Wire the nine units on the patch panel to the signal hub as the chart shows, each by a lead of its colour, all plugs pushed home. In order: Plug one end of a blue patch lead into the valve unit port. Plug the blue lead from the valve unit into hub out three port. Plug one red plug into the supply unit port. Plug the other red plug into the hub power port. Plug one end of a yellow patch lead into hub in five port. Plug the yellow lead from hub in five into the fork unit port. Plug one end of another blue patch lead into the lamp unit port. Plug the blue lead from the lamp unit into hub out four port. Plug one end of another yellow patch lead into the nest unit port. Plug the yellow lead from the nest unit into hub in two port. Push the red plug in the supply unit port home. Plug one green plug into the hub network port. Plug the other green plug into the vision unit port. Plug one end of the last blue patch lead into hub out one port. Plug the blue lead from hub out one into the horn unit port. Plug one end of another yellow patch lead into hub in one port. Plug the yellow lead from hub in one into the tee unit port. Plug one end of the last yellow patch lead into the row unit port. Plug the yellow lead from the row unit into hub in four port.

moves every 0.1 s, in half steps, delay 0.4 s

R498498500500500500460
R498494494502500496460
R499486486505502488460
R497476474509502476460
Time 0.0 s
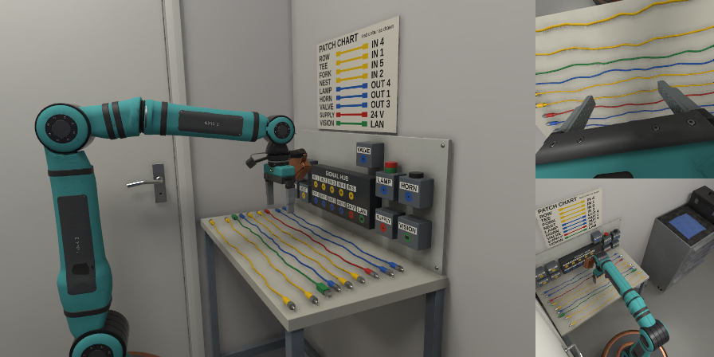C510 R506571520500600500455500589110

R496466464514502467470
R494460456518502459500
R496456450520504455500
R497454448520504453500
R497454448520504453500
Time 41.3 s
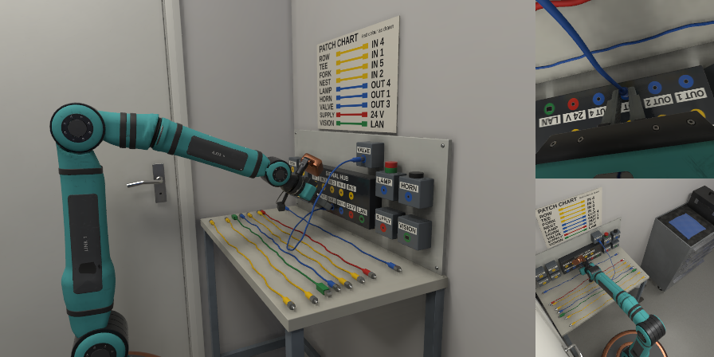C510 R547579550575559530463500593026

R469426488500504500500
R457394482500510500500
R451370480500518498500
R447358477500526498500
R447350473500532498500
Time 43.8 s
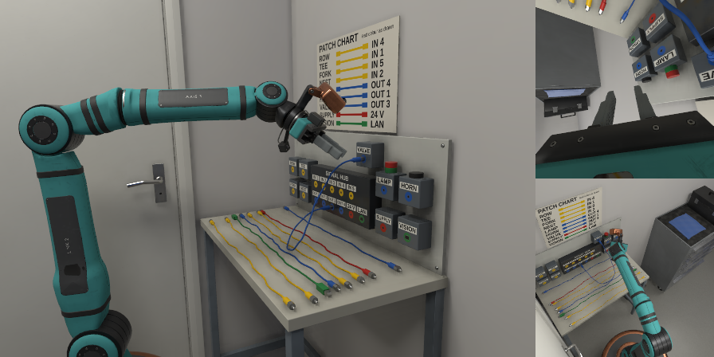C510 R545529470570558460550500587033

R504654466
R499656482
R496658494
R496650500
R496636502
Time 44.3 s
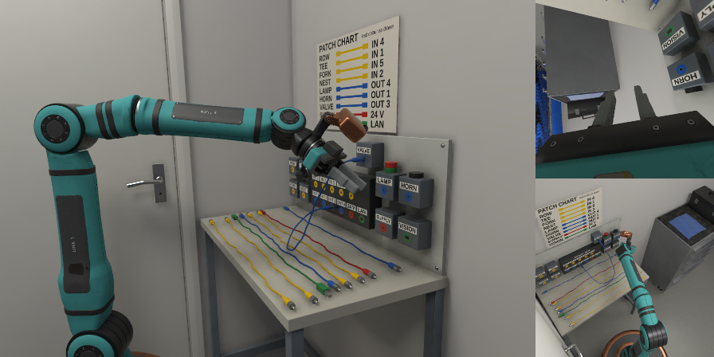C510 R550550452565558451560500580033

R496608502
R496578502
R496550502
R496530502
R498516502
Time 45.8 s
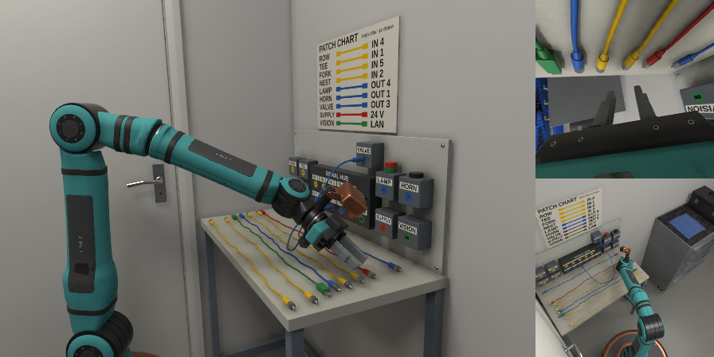C510 R550587450565558450561501580033

R496496502
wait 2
R507506516
R520518531500498498500
R536530550
R543536558500498496500
R539534554
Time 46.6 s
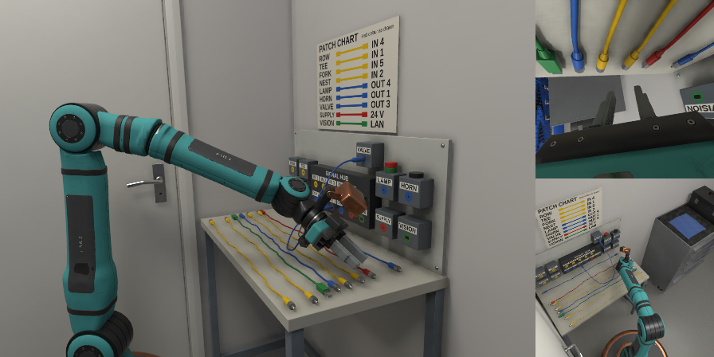C510 R549587451564558450561501579033

R530530546
R517526529
R509526518
R504522508
R500516504
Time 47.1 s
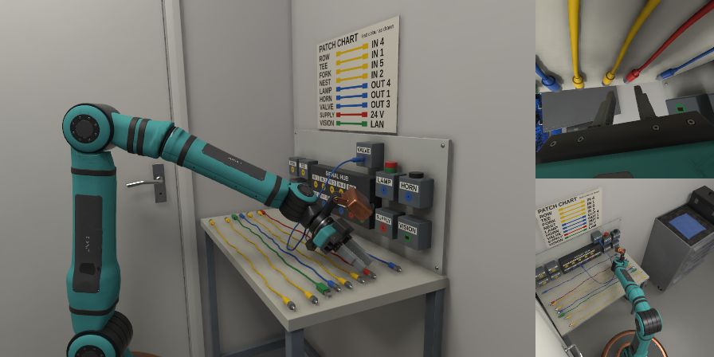C510 R556593460566557451560500580033

hold
R498504500
R498500500
hold
hold
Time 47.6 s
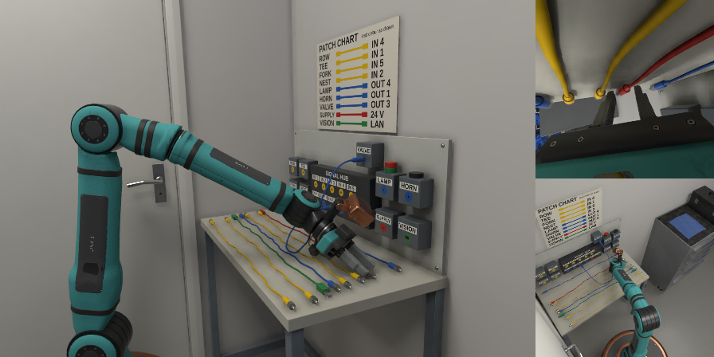C510 R558598462566557451560500580033

R498496500498500500467
hold
hold
hold
hold
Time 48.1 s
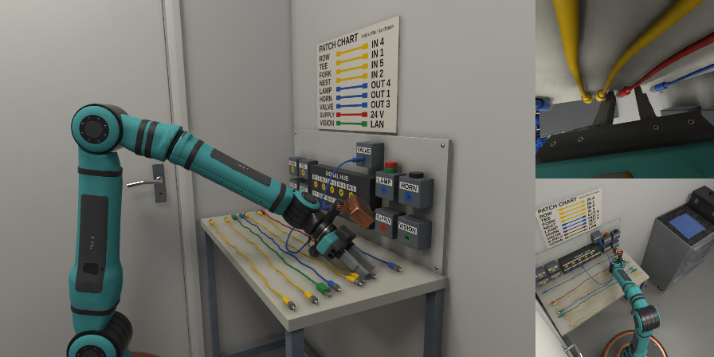C510 R558598462566557451560500580030

hold
hold
hold
hold
hold
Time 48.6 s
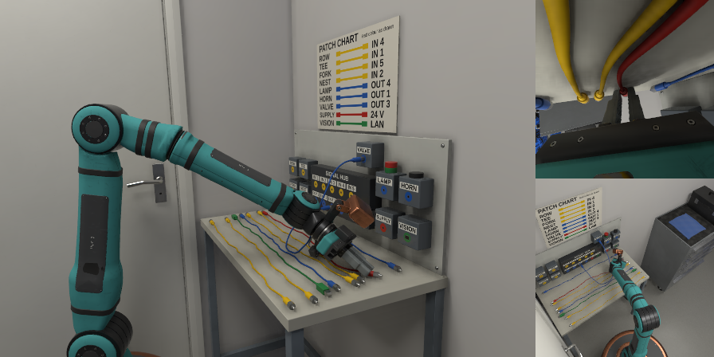C510 R558598462566557451560500580012

hold
hold
hold
hold
hold
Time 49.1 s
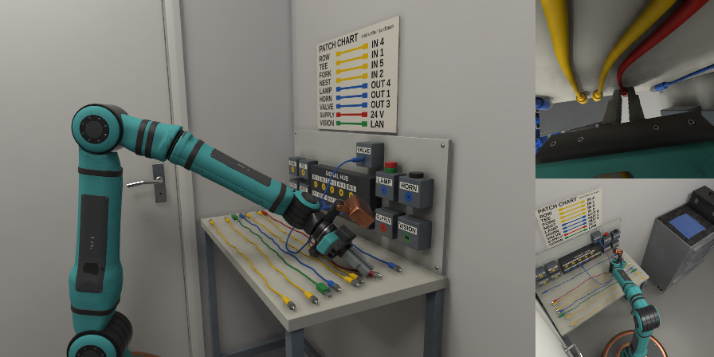C510 R558598462566557451560500580012

hold
hold
hold
hold
hold
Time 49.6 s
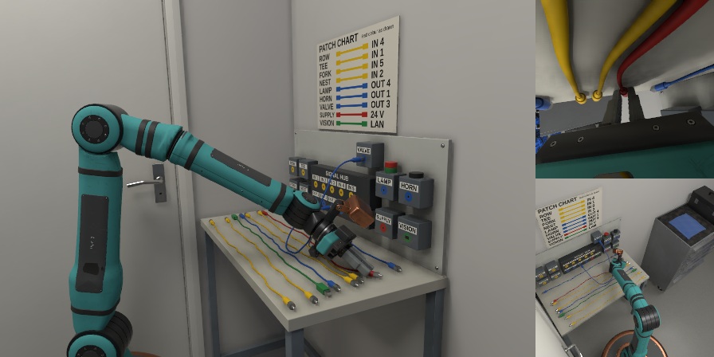C510 R558598462566557451560500580012

R487478487
R473454471
R456422450
R445398435
R443378437
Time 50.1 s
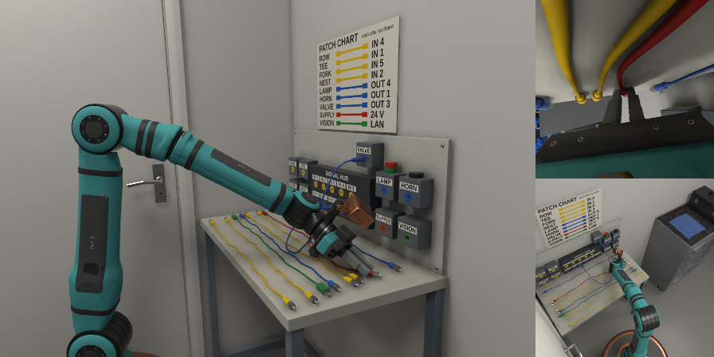C510 R558598462566557451560500580012

R444364449
R457354474500498500500
R470354497500494500500
R487376519500480500500
R500404532500466500500
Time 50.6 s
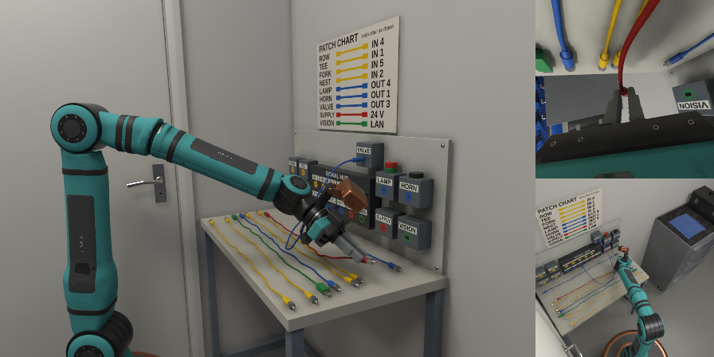C510 R549581451566557451560500580012

R512428543500454500500
R520444551500448500500
R523450557500444500500
R527456561502444500500
R529460564502444500500
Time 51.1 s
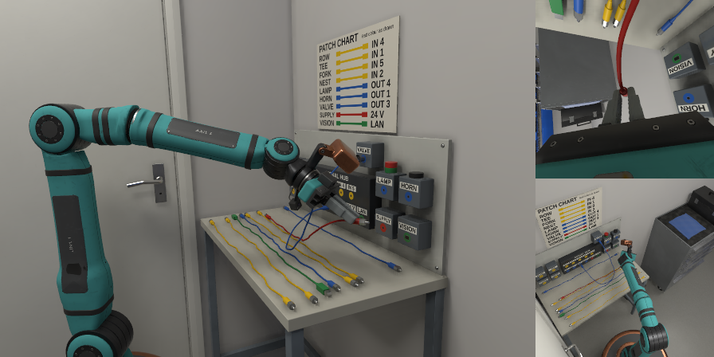C510 R547559454571557460549500587012

R531464566502444500500
R533470572500444500500
R532478576500442500500
R532492576502442500500
R530510574502444500500
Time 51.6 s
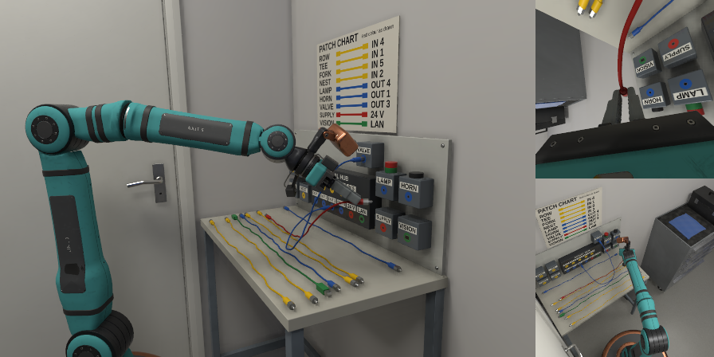C510 R552551465580558487516500599012

R529544567502448500500
R527576561502456500500
R520596549502466500500
R514600537502476500500
R507584524502484500500
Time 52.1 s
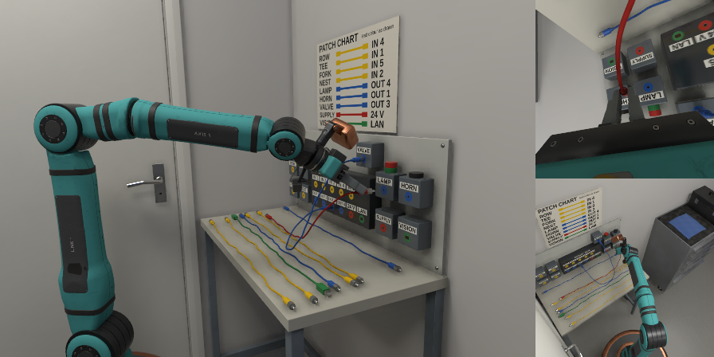C510 R558551478579559515481501598012

R503562516500490500500
R502540510
R500524506
R498510504500498500500
hold
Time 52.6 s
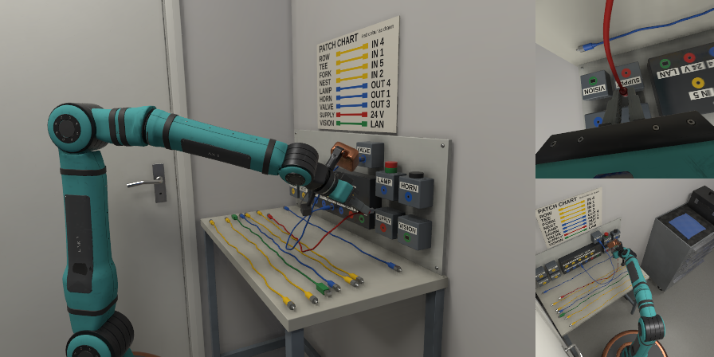C510 R561568485576559529464500593012

hold
hold
R498498500
hold
hold
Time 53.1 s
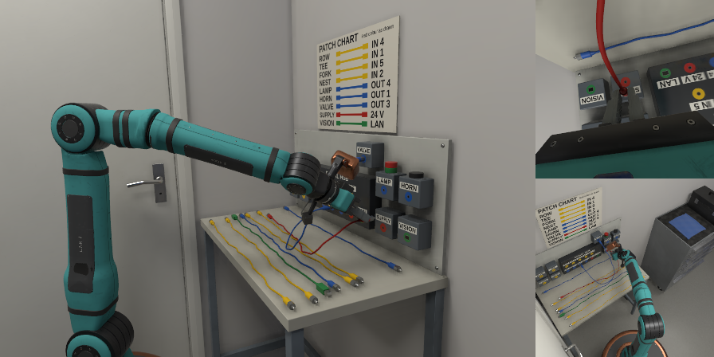C510 R561571486575559530463500593012

hold
hold
hold
hold
hold
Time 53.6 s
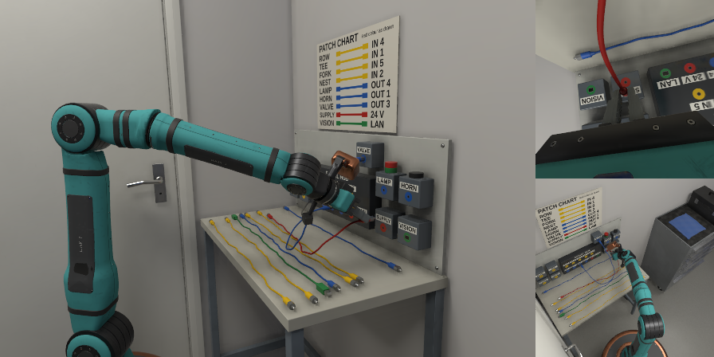C510 R561571486575559530463500593012

hold
hold
hold
hold
hold
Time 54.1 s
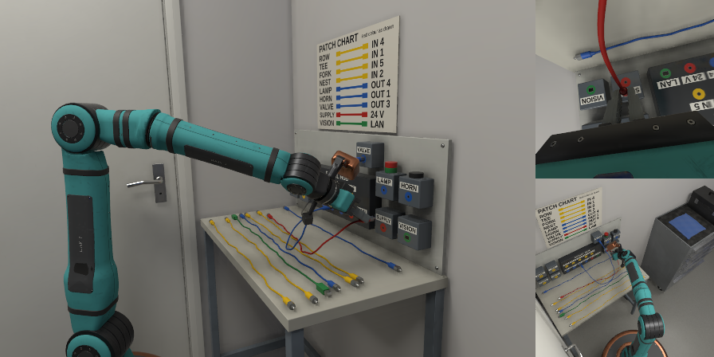C510 R561571486575559530463500593012

R506516504
R514534509498500502500
R521544511
R525542513
R525530511
R525516511
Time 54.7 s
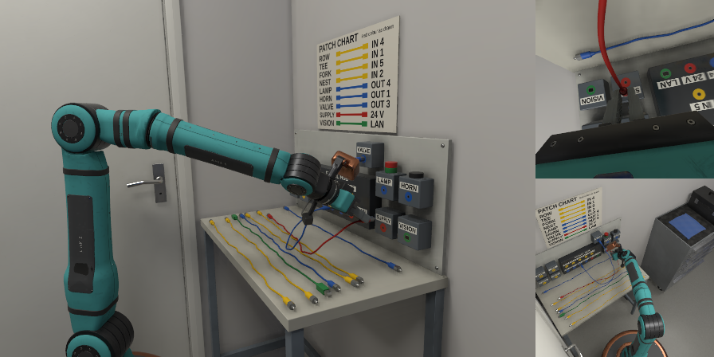C510 R562573486575559530463500593012

R523506511
R519500511
R518498509
R518496509
R520496509
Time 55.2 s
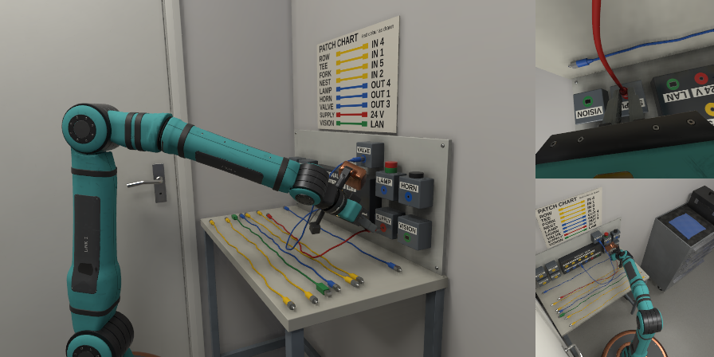C510 R567579488574560530463500593012

R520496509
R518496507
hold
hold
hold
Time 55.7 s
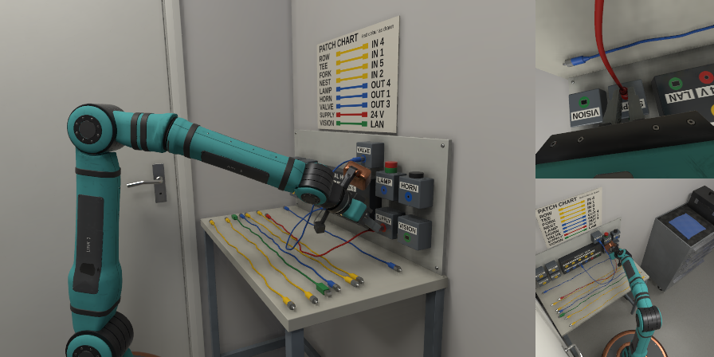C510 R570579489574561530463500593012

hold
hold
hold
R506498504
R502498502
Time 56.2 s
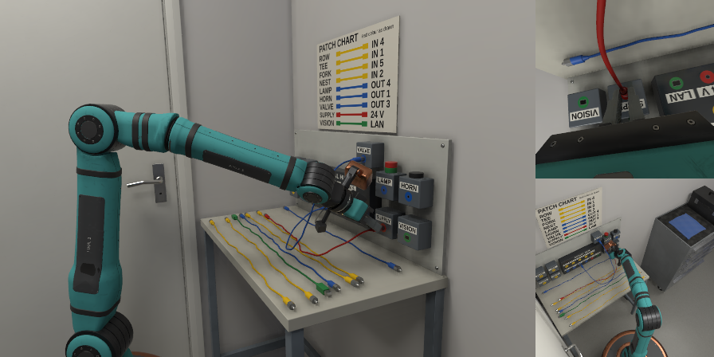C510 R570579489573561529463500593012

R498498500
R494496500
R494496500
R494496500
hold
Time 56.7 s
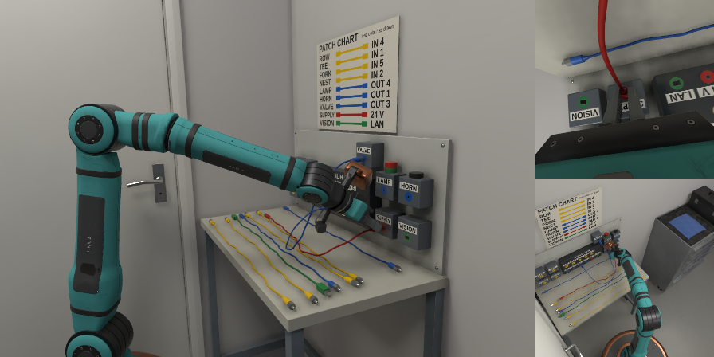C510 R570579489574561529463500593012

hold
hold
hold
R494496500
hold
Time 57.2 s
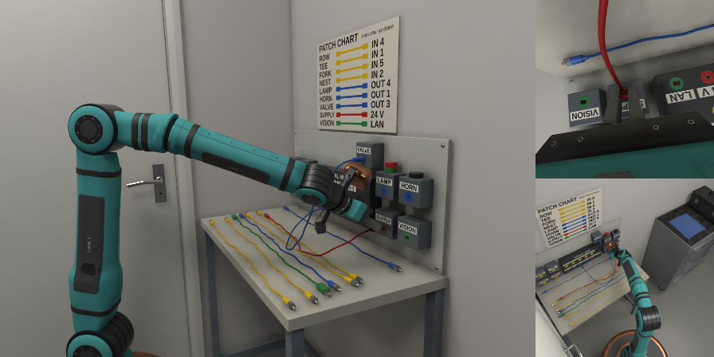C510 R570579489575560529463500593012

hold
hold
hold
hold
hold
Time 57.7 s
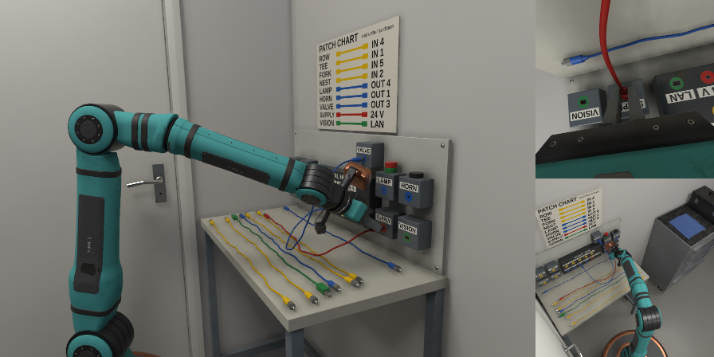C510 R570579489575560530463500593012

hold
hold
hold
hold
hold
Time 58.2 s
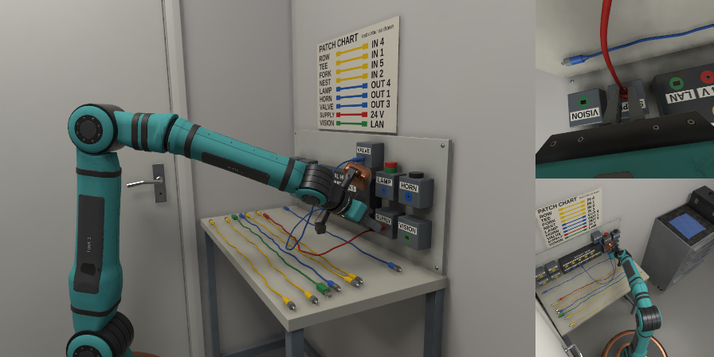C510 R570579489575560530463500593012

hold
hold
hold
hold
hold
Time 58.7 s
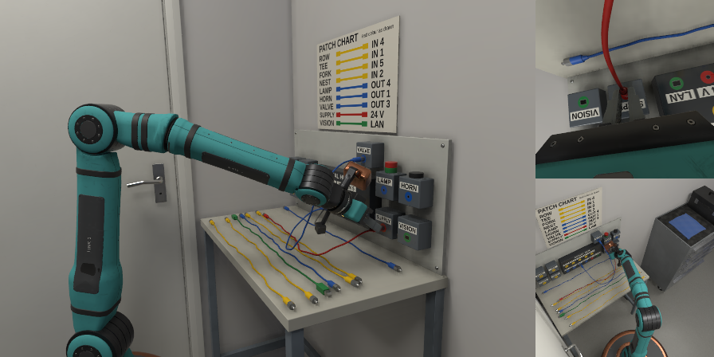C510 R570579489575560530463500593012

hold
hold
hold
hold
hold
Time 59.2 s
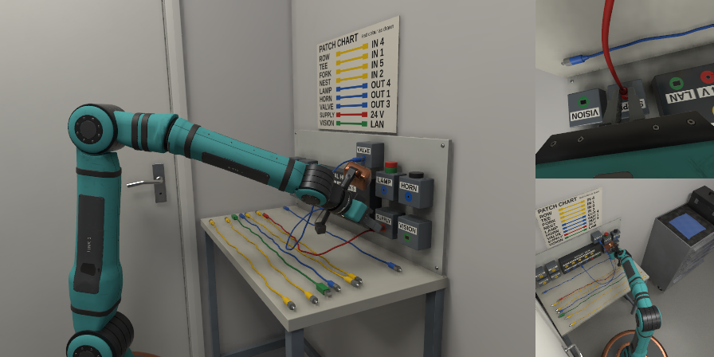C510 R570579489575560530463500593012

hold
hold
hold
hold
hold
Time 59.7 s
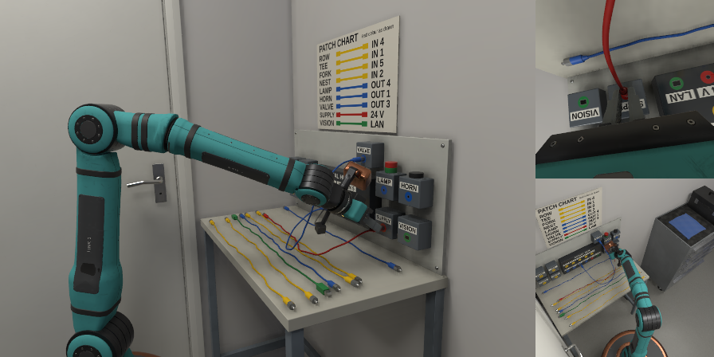C510 R570579489575560530463500593012

hold
hold
hold
hold
hold
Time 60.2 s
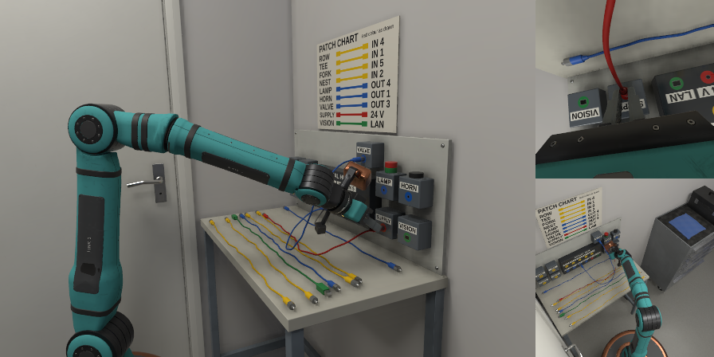C510 R570579489575560530463500593012

R494496500500500502514
R494496500500500502510
hold
hold
R492494498
R474480493
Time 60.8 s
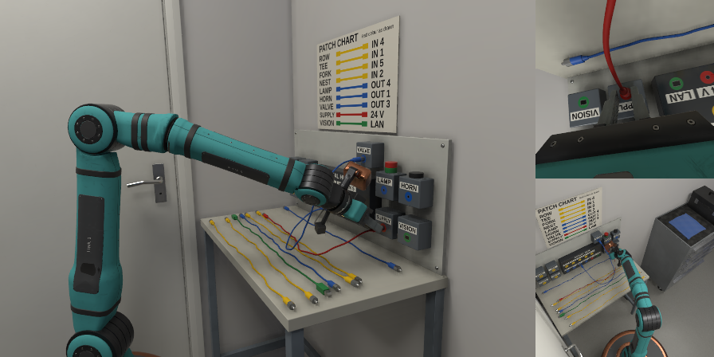C510 R569579489574560530463500593022

R451460484
R425434474
R407412467
R400396463
R396388461
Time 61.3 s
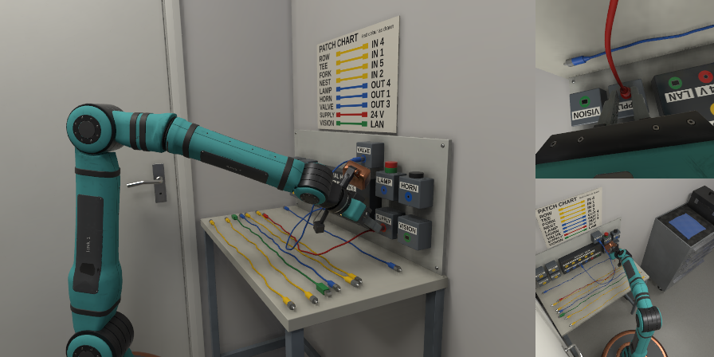C510 R567577488574560530463500593022

R398384461
R398382463
R395380469
R393382479
R388390500500498500500
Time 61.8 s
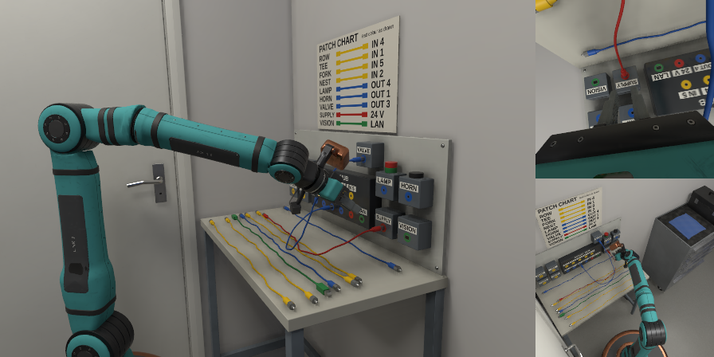C510 R550559481574560530463500593022

R391404527500496500500
R405432551500482500500
R422458572500468500500
R444488589500454500500
R455506604502448500500
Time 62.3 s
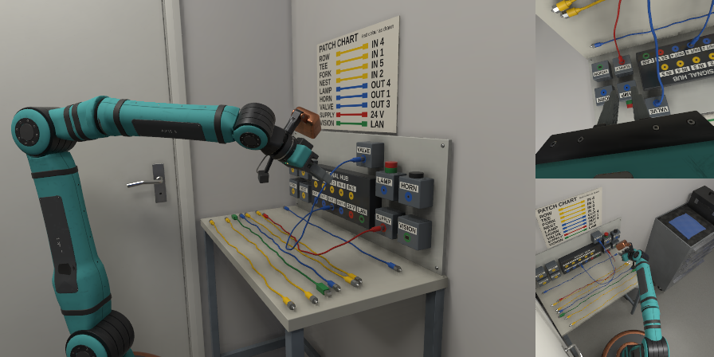C510 R530539478574560530462500593022

R464524622502446500500
R469538637502446500500
R475548647502446500500
R476552653504446500500
R476554655504446500500
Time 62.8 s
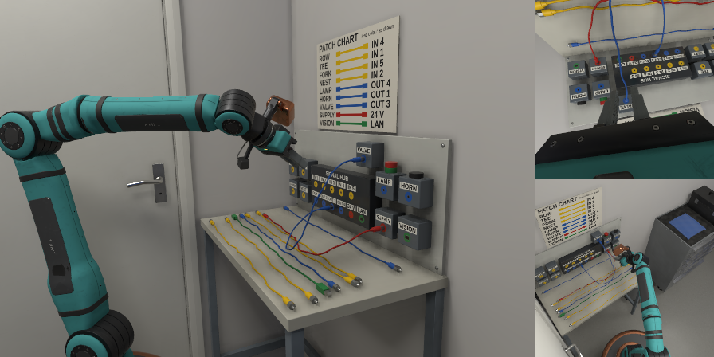C510 R519535494564560547441500581022

R476554657504446500500
R476556657502446500500
R478556655502446500500
R477556649502444500500
R477556641504444500500
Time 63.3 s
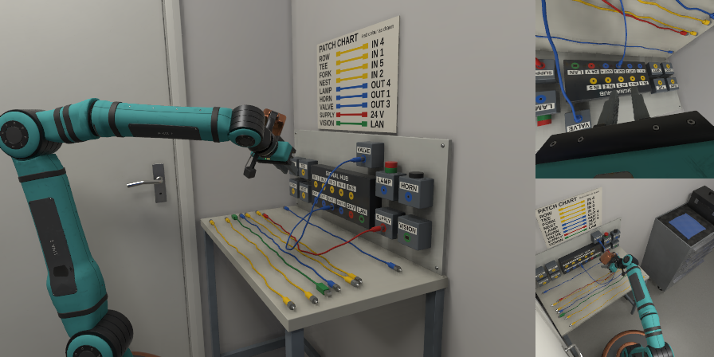C510 R514544522545559566418499557022

R476554631504444500500
R476552623504444500500
R474556623504448500500
R472564625502452500500
R468574631502456500500
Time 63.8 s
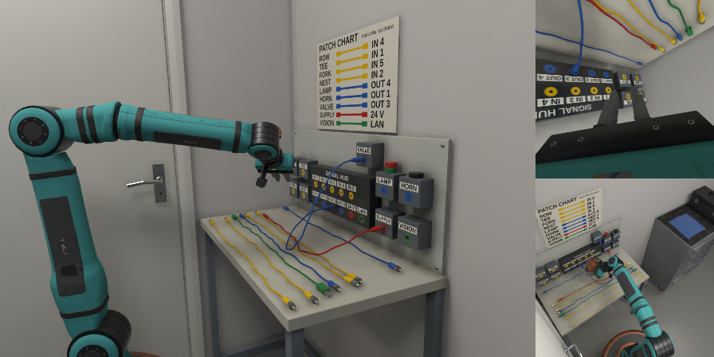C510 R510555549520559578403499525022

R464580630502458500500
R460586630502458500500
R460590624502458500500
R461584610502460500500
R466574590502464502500
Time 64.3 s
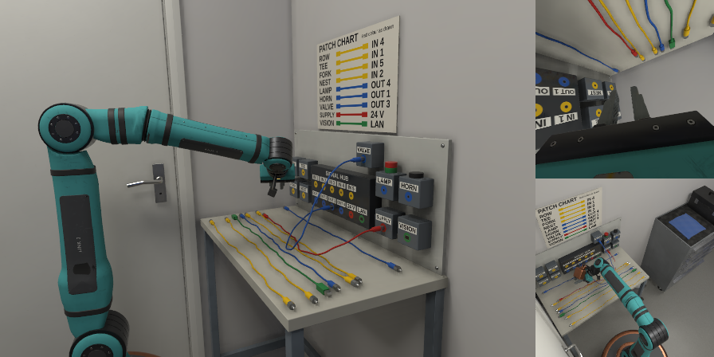C510 R504567572495558581400499495022

R473556567502472502500
R480540547502478500500
R487524529502486500500
R491514518
R496508508500496500500
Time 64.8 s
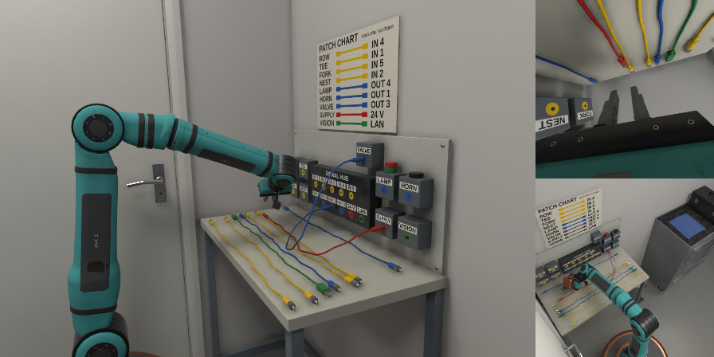C510 R497582591476558578404499471022

hold
R498500500
R498498500
hold
hold
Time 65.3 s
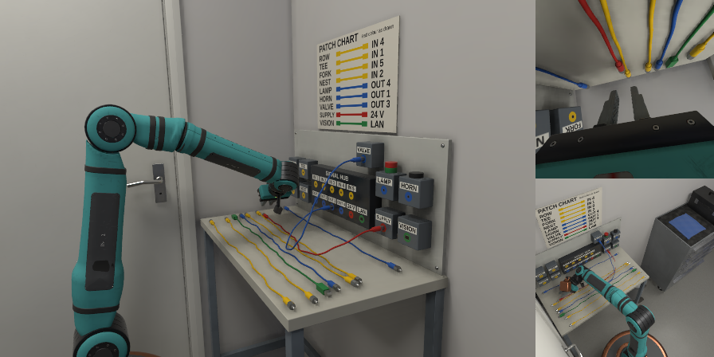C510 R496586595471557577406499465022

hold
hold
R500498498
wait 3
R498502500
R496518506502498500500
R493536514
R491548520
R491550520502498500500
R491546514
R494540508
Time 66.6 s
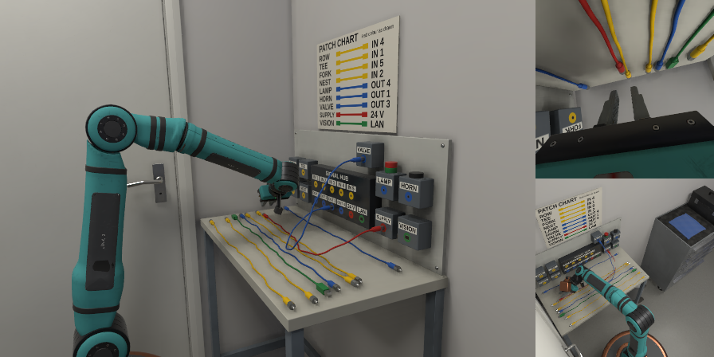C510 R496587596470557577407499465022

R496530504
R498520502
R498512500
hold
hold
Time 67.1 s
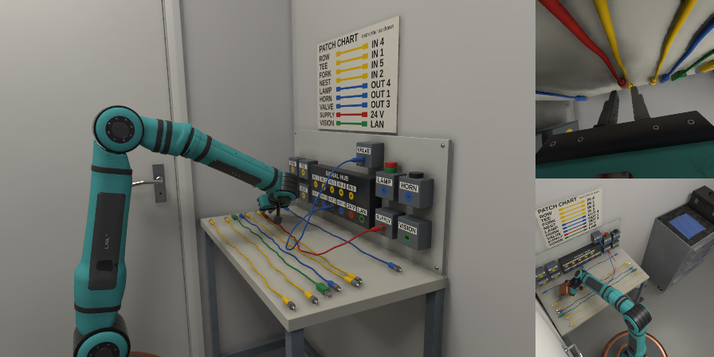C510 R494596599470556577407499463022

hold
R498498500500500500478
hold
hold
hold
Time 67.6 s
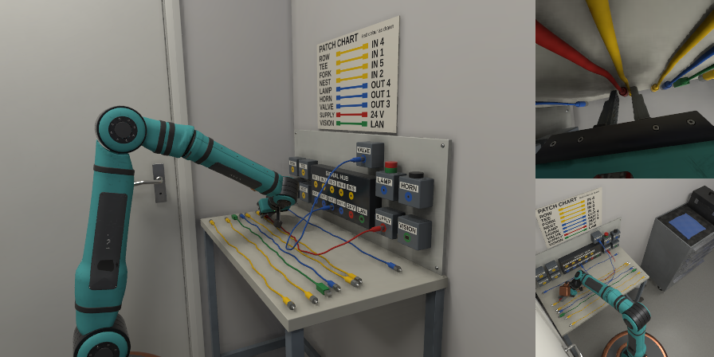C510 R494598599470556577407499463022

hold
hold
hold
hold
hold
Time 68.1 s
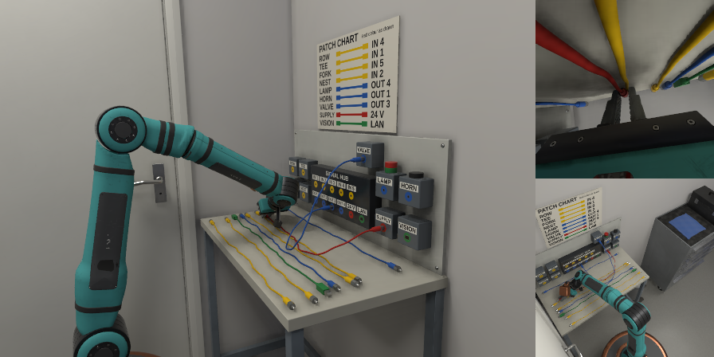C510 R494598599470556577407499464015

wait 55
R498498498500500500514
R498498498500500500508
hold
hold
hold
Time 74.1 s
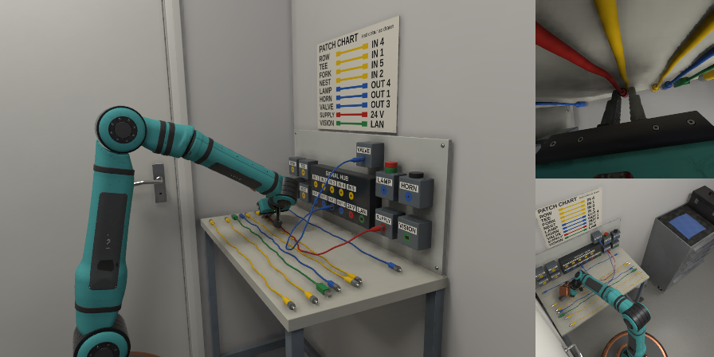C510 R494598599470556577407499464015

hold
hold
hold
R500492498
R500476496
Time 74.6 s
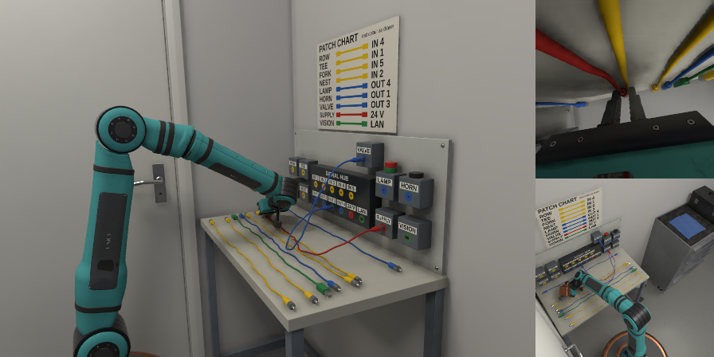C510 R494598599470556577407499464023

R502456490
R505444484
R507444478
R507452480
R505464484
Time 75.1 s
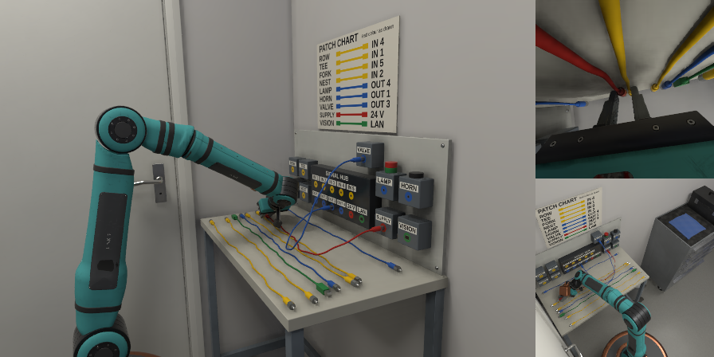C510 R495597599470556577407499464023

R503476488
R500484492
hold
hold
hold
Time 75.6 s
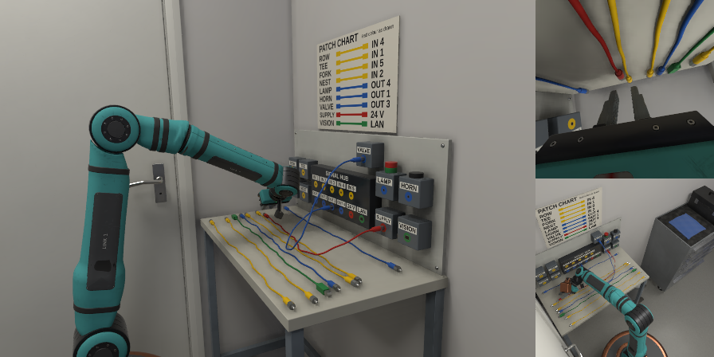C510 R496588595470556577407499464023

hold
R497512512500498498500
R495526524500496498500
R492538532502494500500
R493540530
R493538522
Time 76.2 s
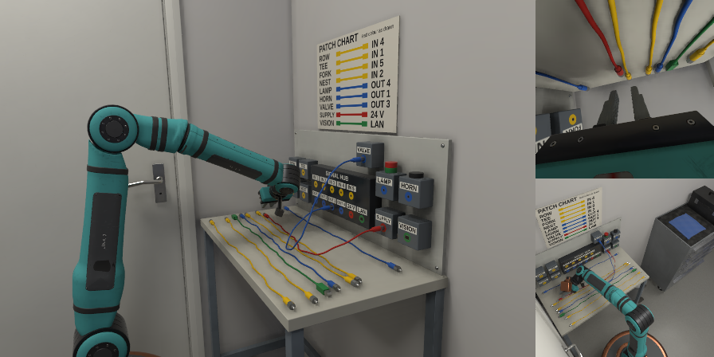C510 R496587595470556577407499464023

R495532512
R496526506
R498520502
hold
hold
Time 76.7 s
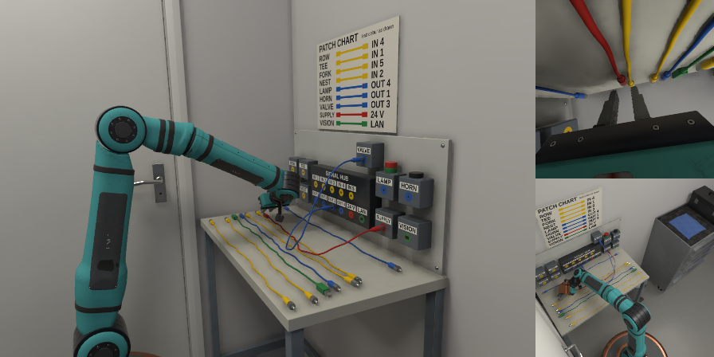C510 R495594600468556577408500461023

hold
R498498498500500498477
hold
hold
hold
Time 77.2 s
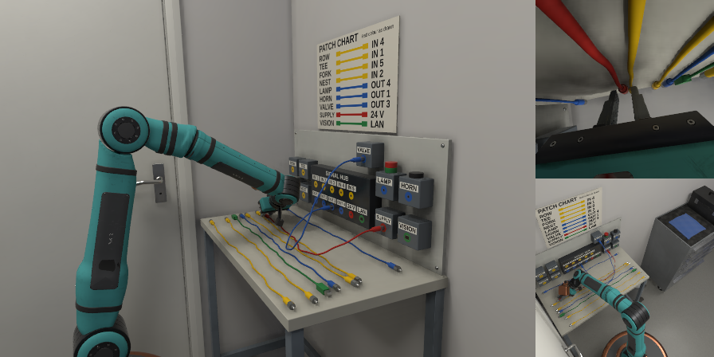C510 R495597600467556577408500461023

hold
hold
hold
hold
hold
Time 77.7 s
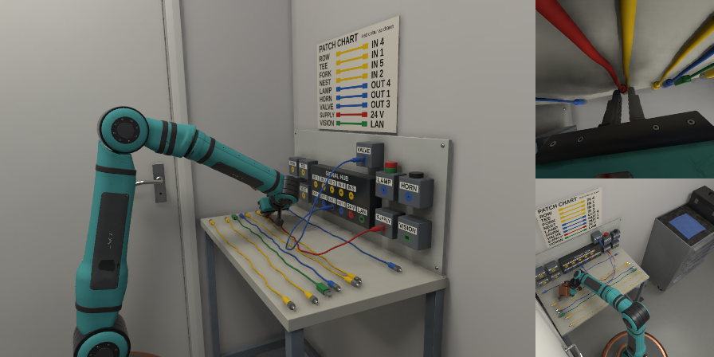C510 R495597600468556577408500461013

hold
hold
hold
hold
hold
